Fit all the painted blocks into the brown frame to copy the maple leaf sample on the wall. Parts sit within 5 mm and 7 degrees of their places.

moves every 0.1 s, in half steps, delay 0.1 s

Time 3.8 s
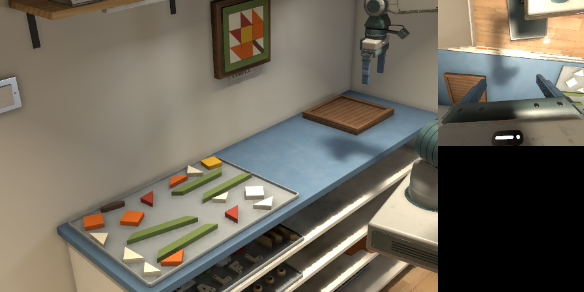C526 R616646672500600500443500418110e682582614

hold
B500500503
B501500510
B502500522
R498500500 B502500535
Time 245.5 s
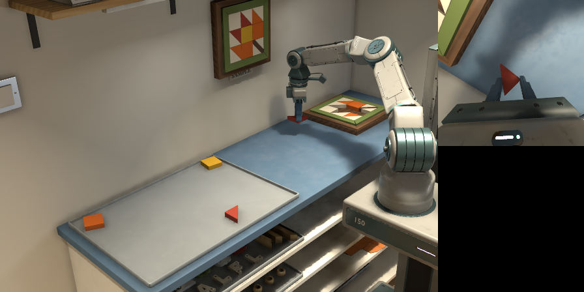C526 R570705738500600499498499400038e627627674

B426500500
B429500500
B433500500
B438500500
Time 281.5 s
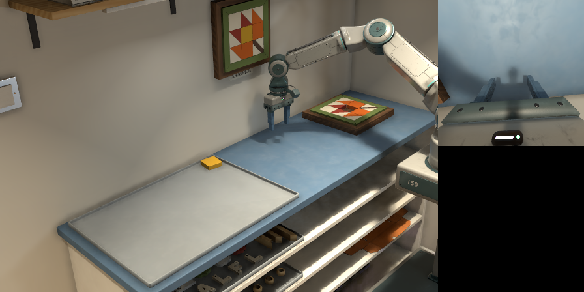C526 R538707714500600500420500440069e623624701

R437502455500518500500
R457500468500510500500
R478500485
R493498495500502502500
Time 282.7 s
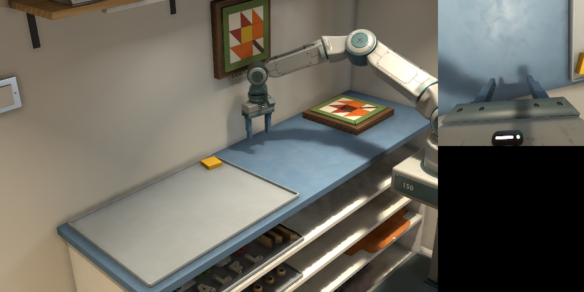C526 R520707698499600500416500446069e606627688

B563500501
B566500501
B566500501
B562500500
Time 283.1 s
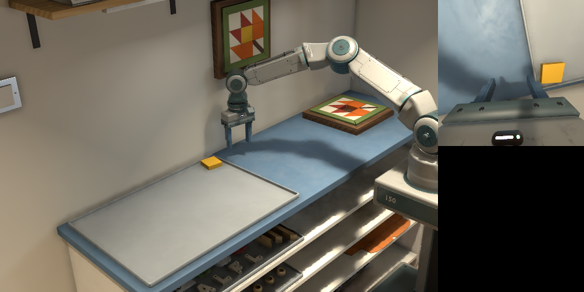C526 R502708682500600500416500445069e587627670

B556500500
B546500500
B533500500
B519500500
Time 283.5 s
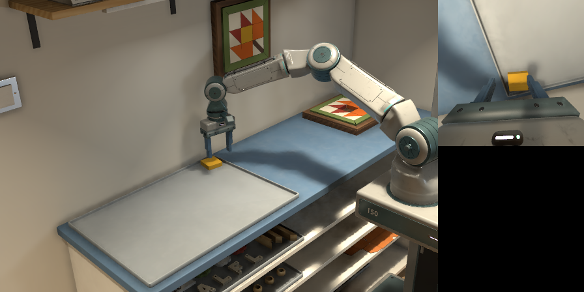C526 R488708668500600500416500445069e573627657

hold
hold
hold
hold
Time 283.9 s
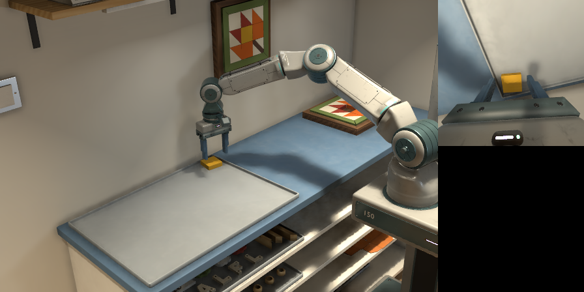C526 R487707667500600500416500445069e572627655

hold
R492506515
R482516529
R479536534
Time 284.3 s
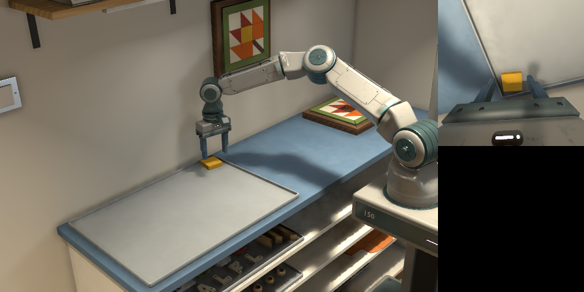C526 R485710671500600500416500445069e570630655

R481546525
R490540516500498500500
R497526505
R500512500500500500500
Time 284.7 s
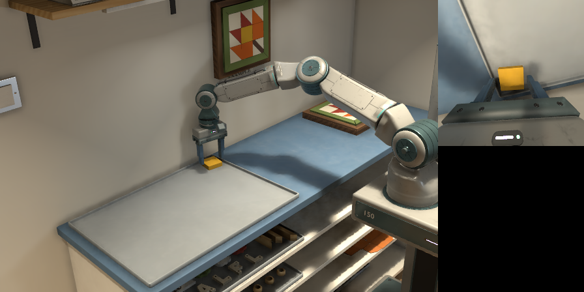C526 R483716674500600500417500445069e567637656

hold
hold
hold
R500500500500500500482
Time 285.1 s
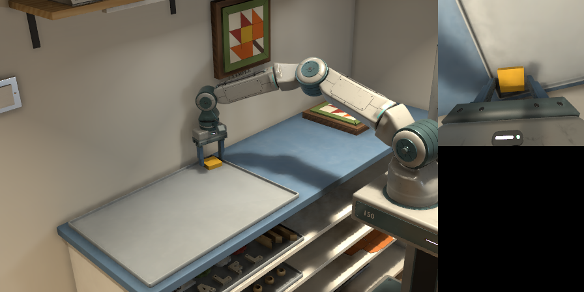C526 R483717674500600500417500445069e567638656

R500500500
hold
hold
R500496500
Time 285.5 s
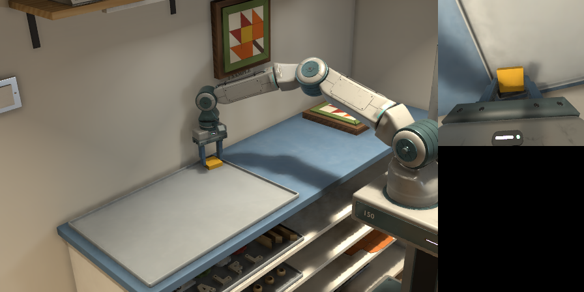C526 R483717674500600500417500445055e567638656

R500482500500500500495
R504464499
R528446500
R557440504
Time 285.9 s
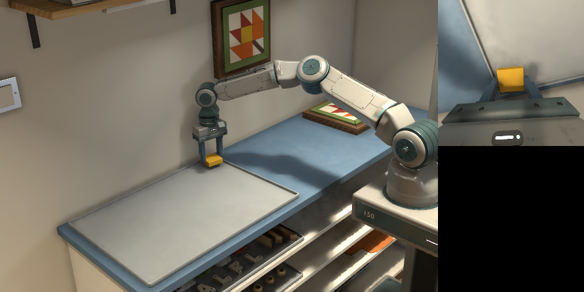C526 R485711673500600500417500445055e569633656

R588452533500498500500
R605474565500494500500
R611492591498492500500
R611498597498492498500
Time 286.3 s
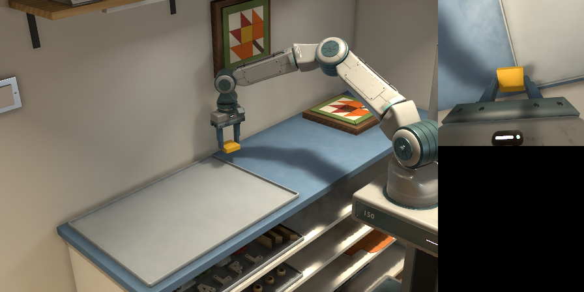C526 R507704687499600500419499442055e587623664

R613500592500492498500
R616500586500492500500
R621498581500492500500
R623498581500492500500
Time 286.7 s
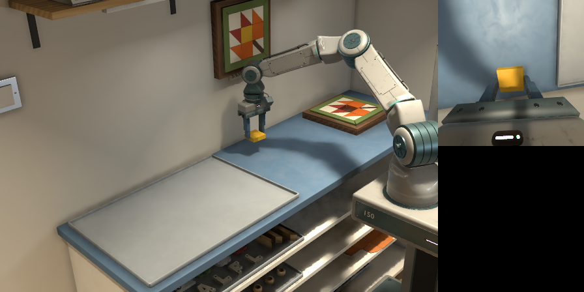C526 R528704703500600500422500438055e606621670

R621500581500492500500
R621500579500492500500
R623500579500492498500e576500507
R621500577500492498500e570502506
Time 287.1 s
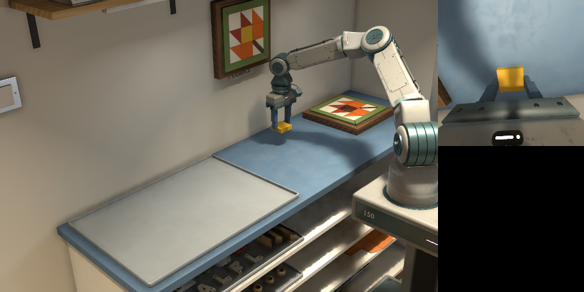C526 R553704719500600500426500433055e624620673

R608500571500494500500
R592502561500496500500
R569500544
R547498529502498498500e516498498
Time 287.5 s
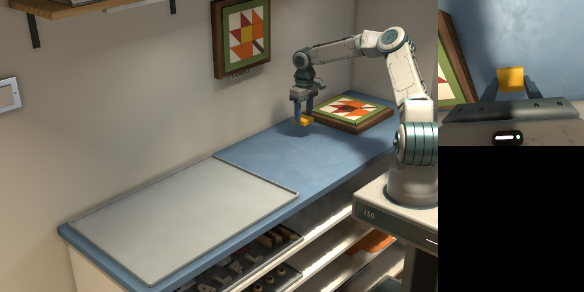C526 R574704732500600500428499431055e634622674

R522500515e503494495
Re497496496
hold
hold
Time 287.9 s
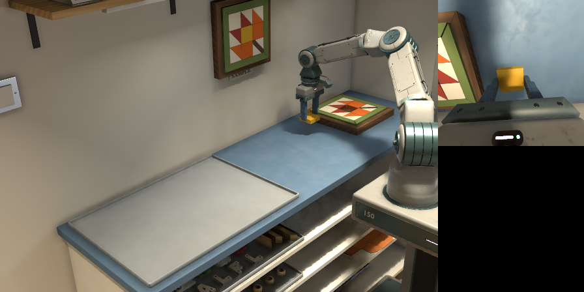C526 R575705734500600500428500430055e635621674

hold
Re491490495
Re482480490
Re480478489
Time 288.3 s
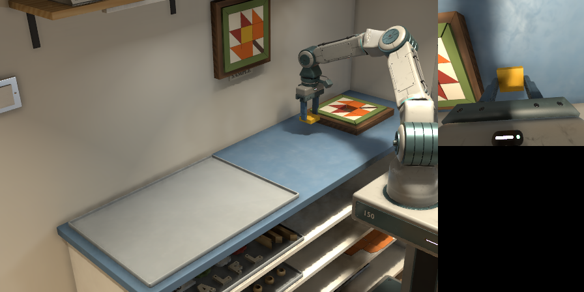C526 R575705734500600500428501430055e633620673

hold
hold
hold
B499500500
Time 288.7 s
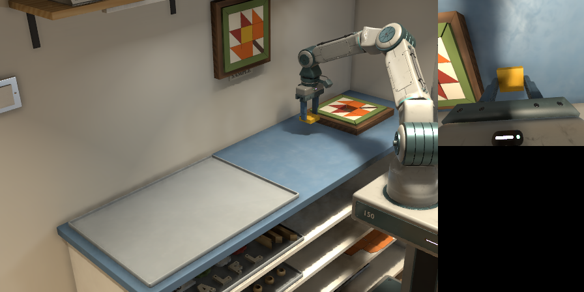C526 R575705734500600500428501430055e632618672

B491500500
B479500500
B464500499
R504500501498500502500 B452500499
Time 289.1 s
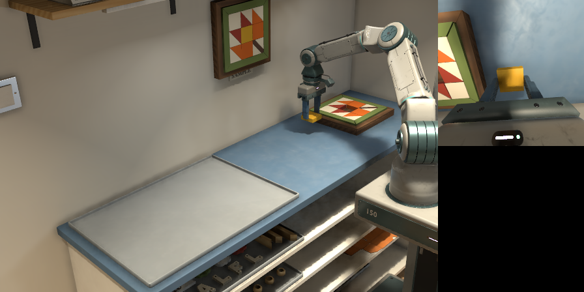C526 R580705739501600501428501430055e637618677

B443500499
B437500499
B433500499
B433500498
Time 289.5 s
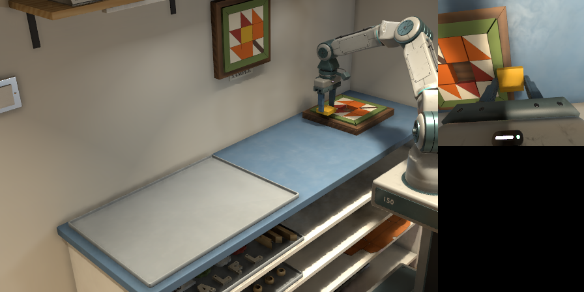C526 R602704758500600500428500430055e656618694

B436500498
B443500499
B452500499
B464500500
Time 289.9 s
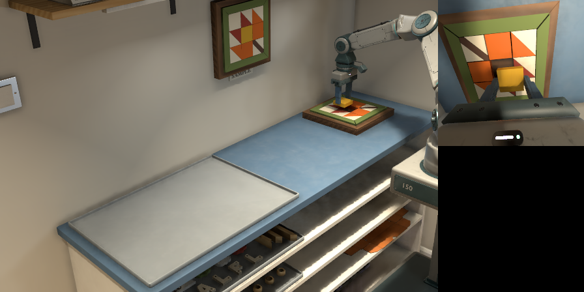C526 R617705773499600500428499431055e673618711

B477500500
hold
hold
hold
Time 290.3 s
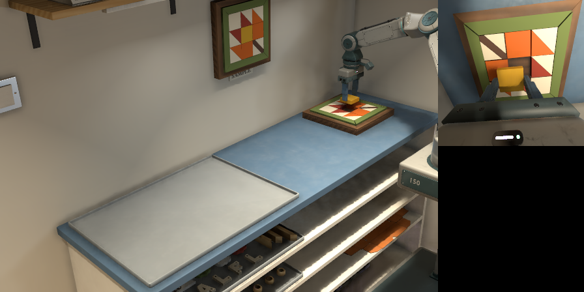C526 R621704777500600500428500431055e678618715

hold
hold
hold
R497512482e510502501
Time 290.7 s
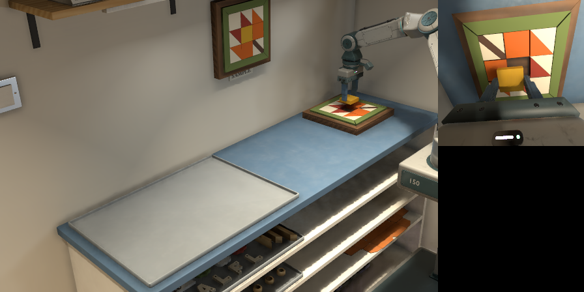C526 R621705776500600500428500431055e677618715

R493522467e518504501
R493522467500498498500e514502500
R495514479e506500499
R496506488
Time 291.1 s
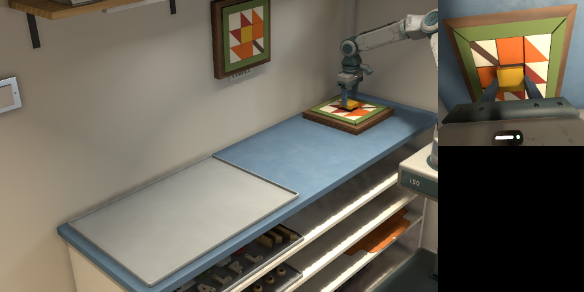C526 R620708771501600500429500430055e680619715

hold
hold
R500500500
R500502500
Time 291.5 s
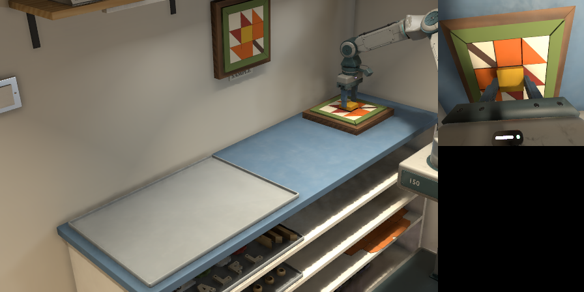C526 R620709770501600500429500430055e680619715

R500508500
R498516500
R498518500500502502500
R500514502
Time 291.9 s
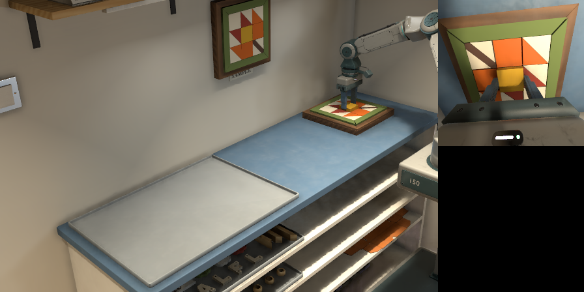C526 R619712770500600500428500431055e680620715

hold
R500502500
hold
hold
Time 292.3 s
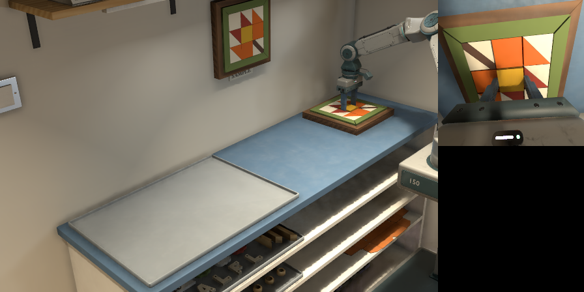C526 R619712771500600500428500431055e680620716

R500500500500500500521
hold
hold
hold
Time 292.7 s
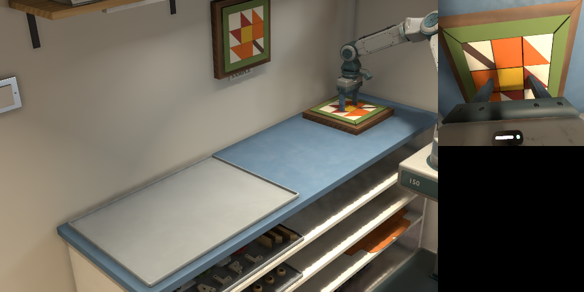C526 R619712771500600500428500431076e680620716

R500498500
R500488500
R500472500
R502450498
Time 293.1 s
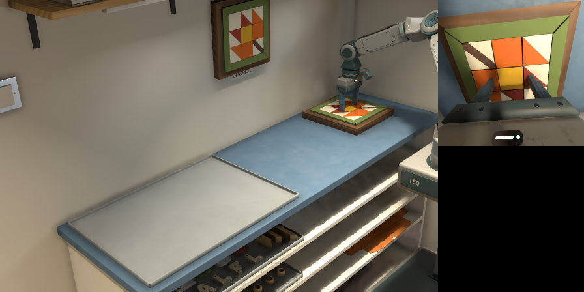C526 R619709771500600500428500431076e680619715

R505432495
R514418486e501440464
R523412478e496422448
R526416472e493420442
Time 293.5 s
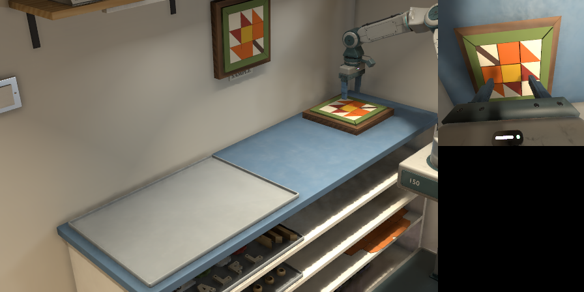C526 R622692767500600500428500431076e680608708

R526430474e498436448
R521450481e498454460
R514466486
R507482491
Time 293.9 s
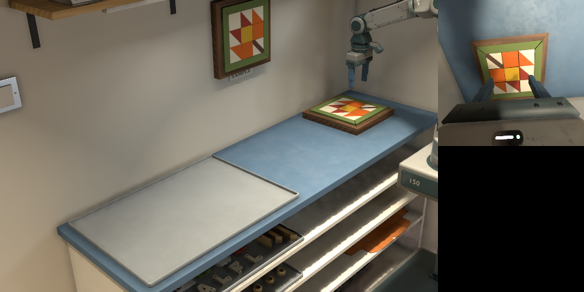C526 R626683764500600500428500431076e680598699

hold
hold
hold
hold
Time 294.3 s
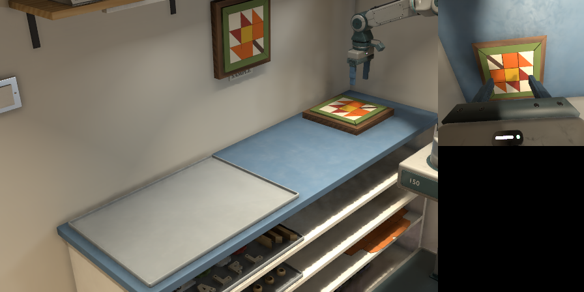C526 R627682763500600500428500431076e681597699

hold
hold
hold
hold
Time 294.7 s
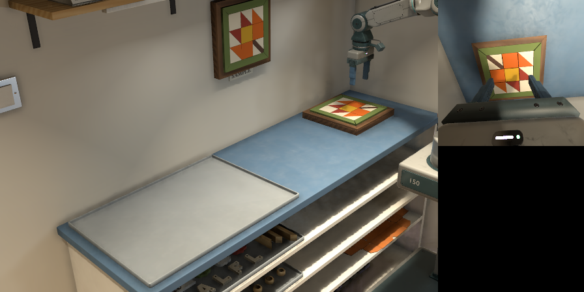C526 R627682763500600500428500431076e681597699

hold
hold
hold
hold
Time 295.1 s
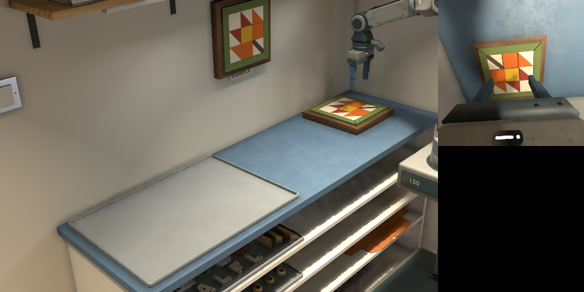C526 R627682763500600500428500431076e681597699

hold
hold
hold
hold
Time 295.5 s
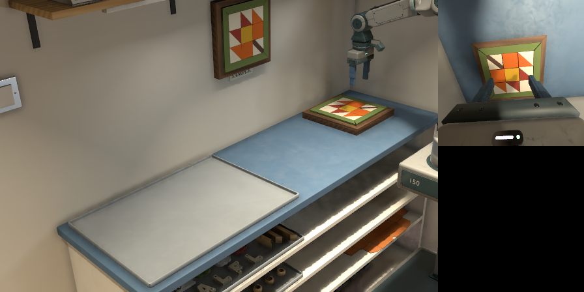C526 R627682763500600500428500431076e681597699

done
